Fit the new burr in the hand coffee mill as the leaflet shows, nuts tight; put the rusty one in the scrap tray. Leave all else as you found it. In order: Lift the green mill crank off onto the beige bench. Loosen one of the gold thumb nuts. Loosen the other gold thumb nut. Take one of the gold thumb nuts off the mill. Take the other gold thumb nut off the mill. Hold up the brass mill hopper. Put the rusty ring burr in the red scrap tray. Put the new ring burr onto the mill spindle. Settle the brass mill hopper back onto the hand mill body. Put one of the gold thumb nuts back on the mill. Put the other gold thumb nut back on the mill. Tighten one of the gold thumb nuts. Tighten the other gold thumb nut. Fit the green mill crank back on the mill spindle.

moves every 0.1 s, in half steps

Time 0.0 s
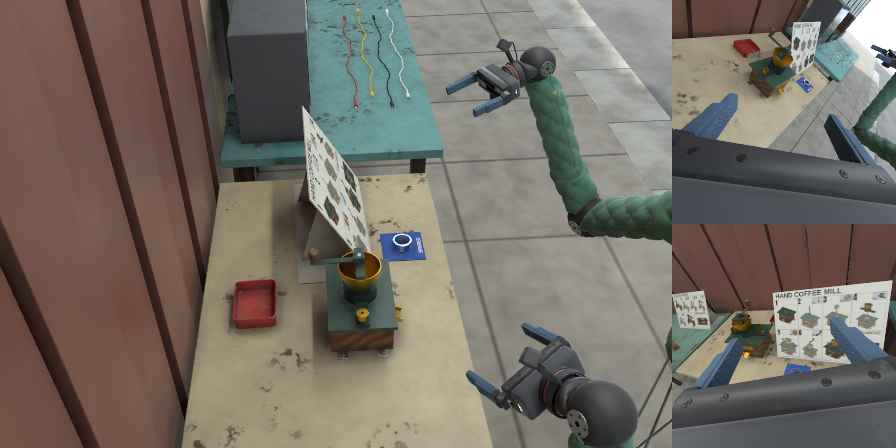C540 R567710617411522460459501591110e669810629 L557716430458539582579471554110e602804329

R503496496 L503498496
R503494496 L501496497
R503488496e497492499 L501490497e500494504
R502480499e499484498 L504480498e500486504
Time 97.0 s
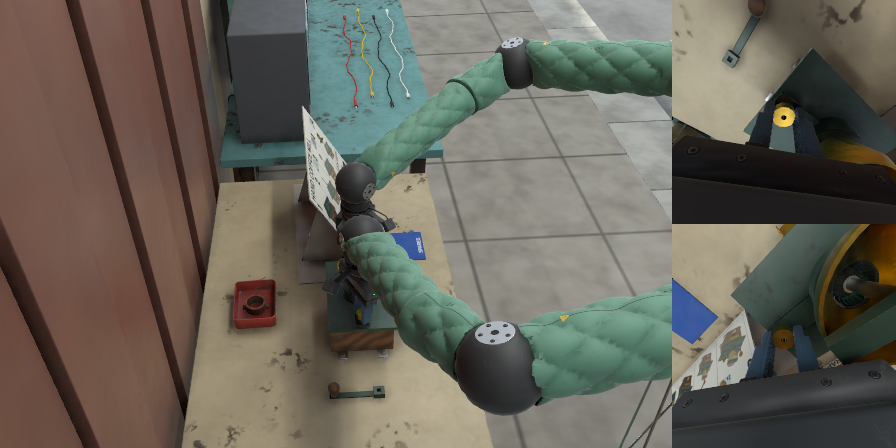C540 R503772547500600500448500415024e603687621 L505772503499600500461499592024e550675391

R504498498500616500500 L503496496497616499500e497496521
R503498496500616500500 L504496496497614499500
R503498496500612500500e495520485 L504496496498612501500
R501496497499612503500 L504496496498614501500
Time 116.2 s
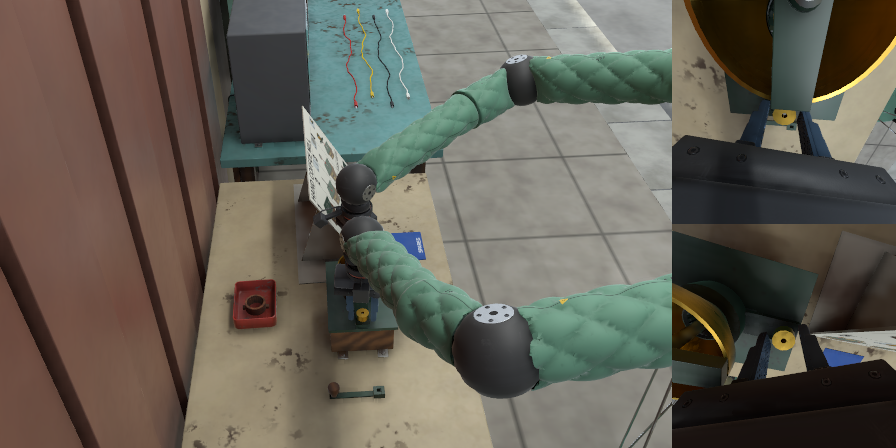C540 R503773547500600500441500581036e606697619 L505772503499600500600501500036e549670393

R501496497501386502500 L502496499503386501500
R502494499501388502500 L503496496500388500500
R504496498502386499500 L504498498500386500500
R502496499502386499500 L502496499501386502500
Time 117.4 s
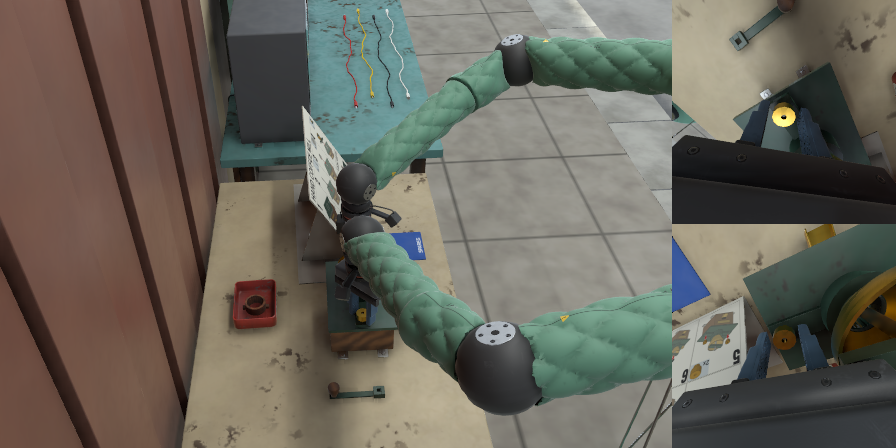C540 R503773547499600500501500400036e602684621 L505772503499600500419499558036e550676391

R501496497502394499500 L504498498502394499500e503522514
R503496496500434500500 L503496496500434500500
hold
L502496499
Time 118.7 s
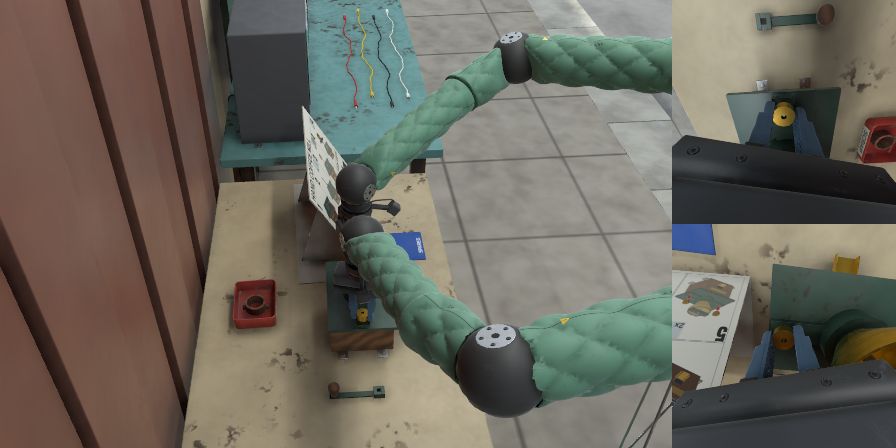C540 R503773547500600500532500405024e602683621 L505772503500600499404500529024e550677391

R502496499500600500500 L503498496500600500500
R502496499500612500500 L503498496500612500500
R502496499500616500500e493520486 L503498496500616500500
R502496499500612500500 L503498496500614500500
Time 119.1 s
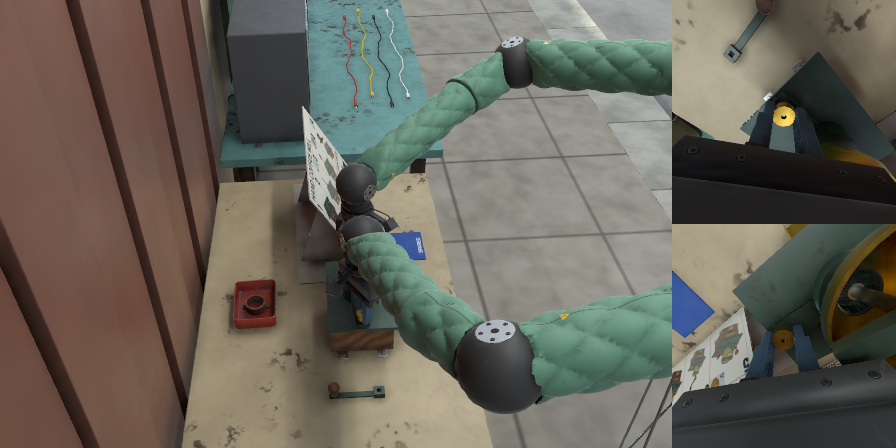C540 R503773547500600500456500410024e603686621 L505772503499600500453500588024e550675391

R502496499500612500500 L503498496499612498500e498498519
R502496499500612500500 L503498496499614498500
R502496499500612500500 L503498496498614501500
R501496497498612501500 L503498496498612501500
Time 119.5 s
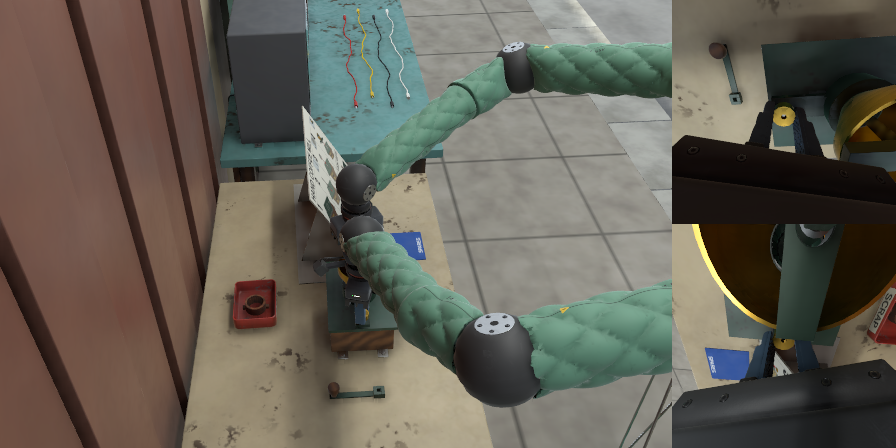C540 R503773547500600500404500473024e604690620 L505772503499600500535500594024e549673392

R501496497498612501500 L504498494498612501500
R501496497498614501500 L504498494498614501500
R501496497498612501500 L502498495498612501500e497498521
R501496497498614501500 L502498495498616501500
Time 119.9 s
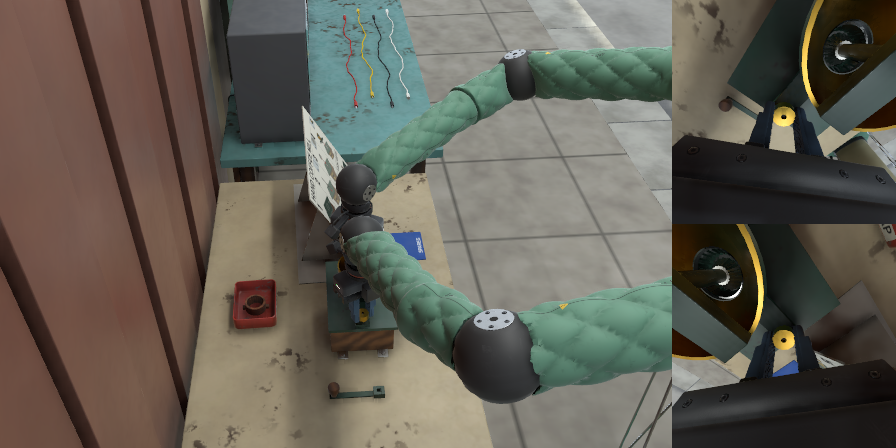C540 R503773547500600500415500553024e605694620 L505772504500600501592500538024e549671392

R501496497498600501500 L502498495498602501500
R501496497498580501500e494514487 L502498495498580501500
R501496497499564503500 L502498495498564501500
R499496498499556503500 L502498495498558501500
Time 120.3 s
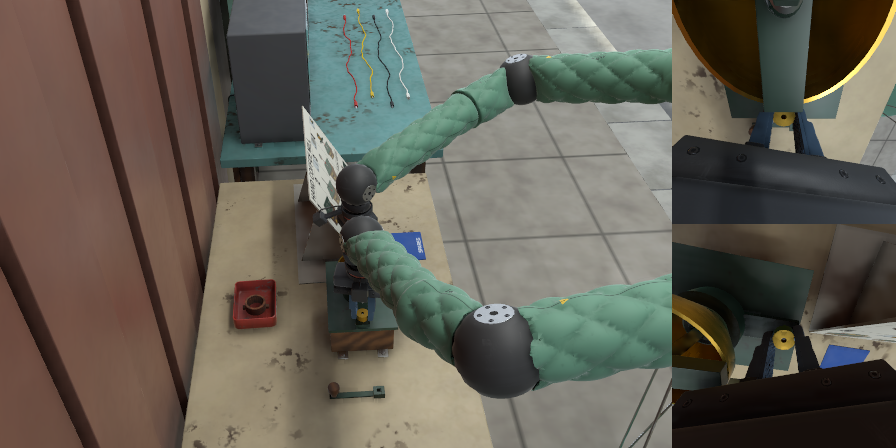C540 R503773547500600500462500592024e606696619 L505772504500600501597500477024e549670393

R499496498498550501500 L502498495498546501500
R499496498500540500500 L502498495498528501500
R499496498501524502500 L501498493498514501500
R499496498501510502500
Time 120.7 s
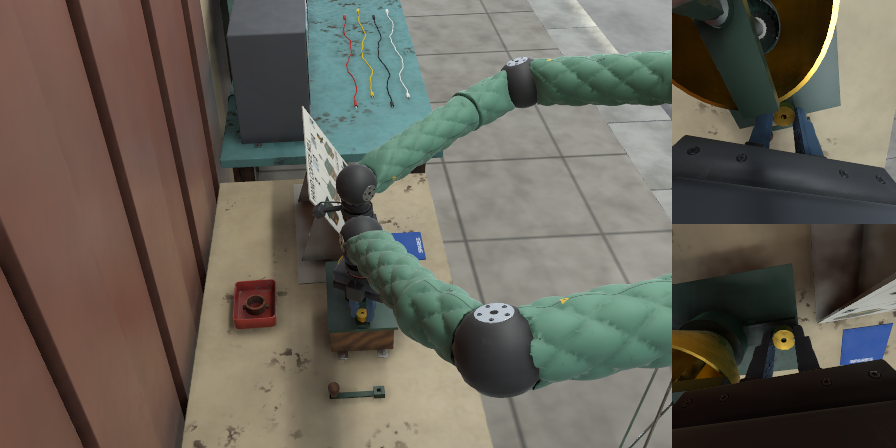C540 R503773547500600500489500599024e606698619 L505772504500600501590500455024e549670393

hold
hold
R500496500501524502500 L502498495498524501500
R500496500499546503500 L502498495498544501500
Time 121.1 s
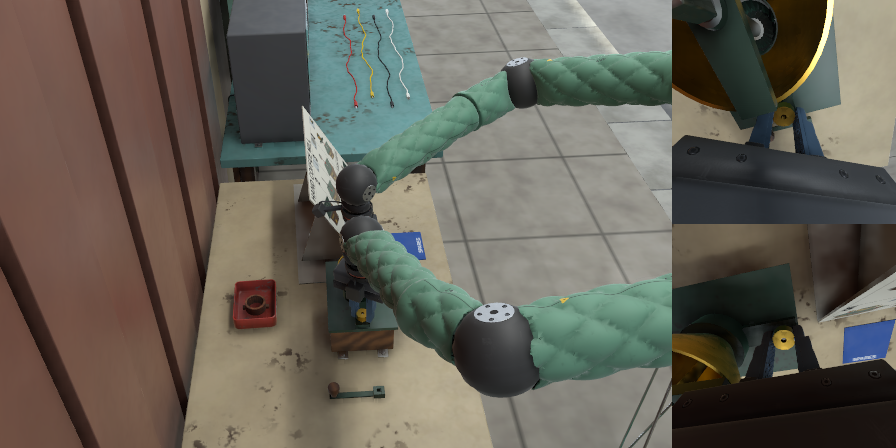C540 R503773547500600500497500600024e607699619 L505772504500600501587500450024e549670393

R500496500501546502500 L502498495498542501500
R499496498500532500500 L501498493499528503500
R499496498500520500500
hold
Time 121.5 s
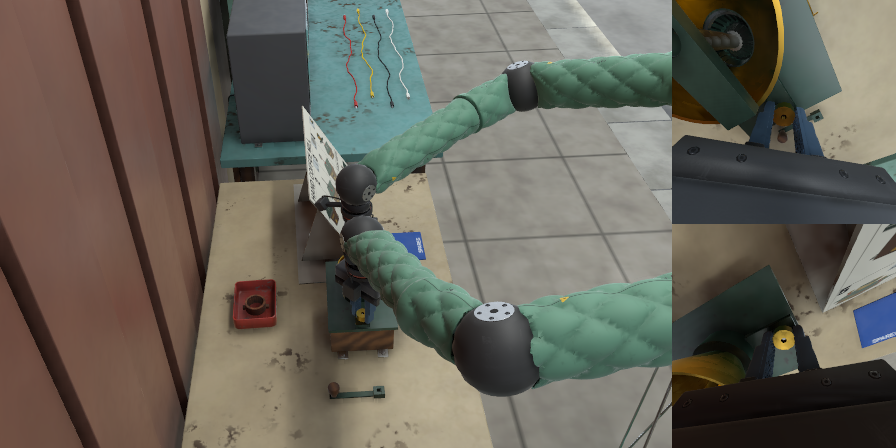C540 R503773547500600500521500598024e607700618 L505772503500600500574500433024e549669393

L500498496498504501500
hold
hold
R499496498501514502500
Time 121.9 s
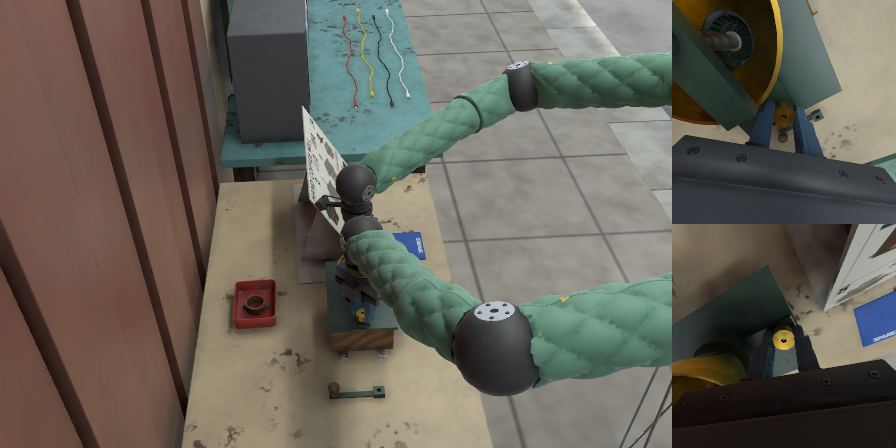C540 R503773547500600500522500597024e607700618 L505772503500600500574500433024e549669393

R499496498501524502500
R499496498501520502500
hold
hold
R502496499500500500500 L503496496500500500500
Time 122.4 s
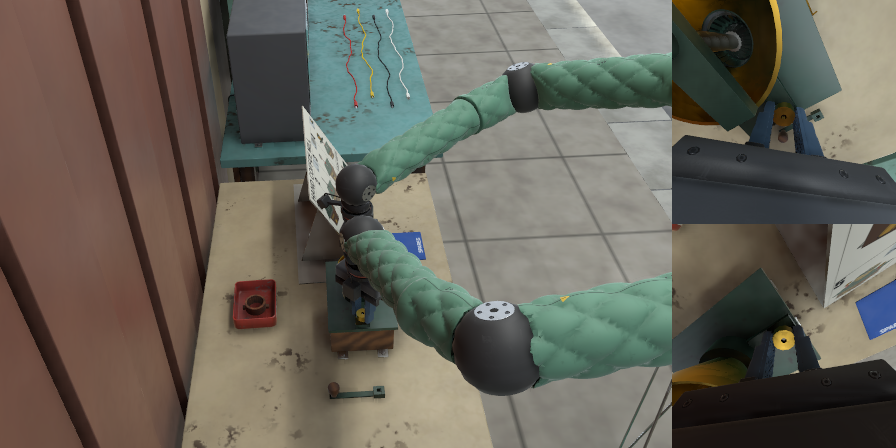C540 R503773547500600500532500595024e607701618 L505772503500600500574500432024e549669393

hold
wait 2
R504496498 L504496498
hold
hold
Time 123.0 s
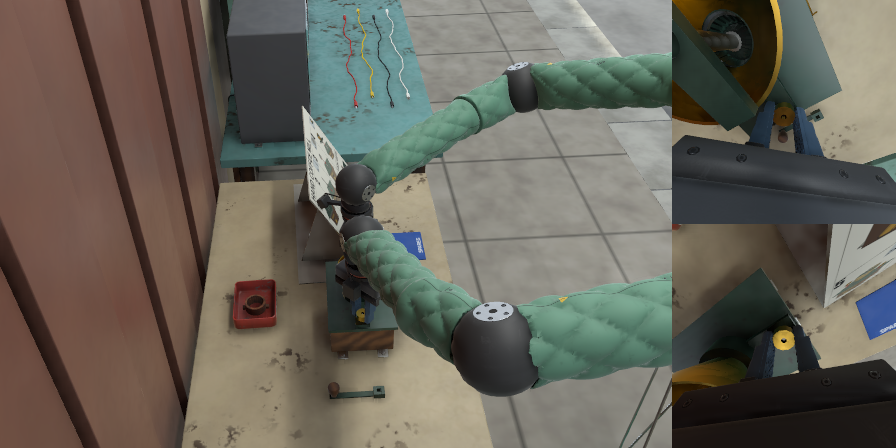C540 R503773547500600500531500595024e607701618 L505772503500600500574500433024e549669393

hold
R504496498500500500512 L504496498500500500512
hold
hold
hold
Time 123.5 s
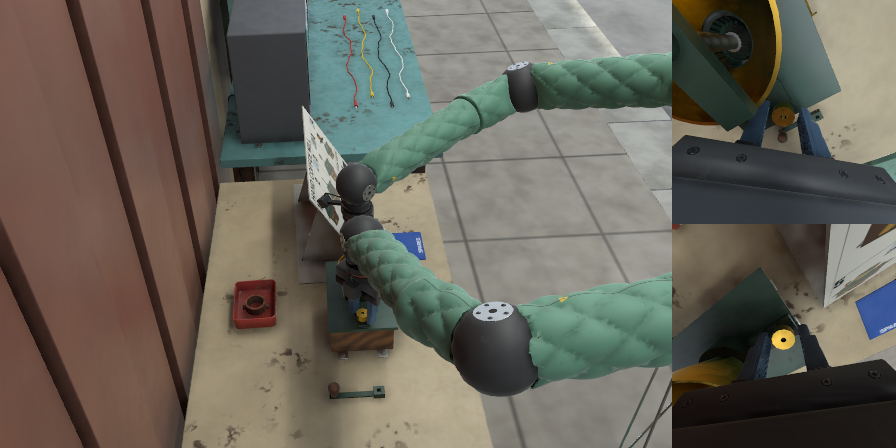C540 R504772547500600500531500595036e608701619 L505772504500600500574500433036e549669393

hold
R501492497 L500494496
R499486498501502502500 L499486494500502500500
R500474500 L501472493499498503500
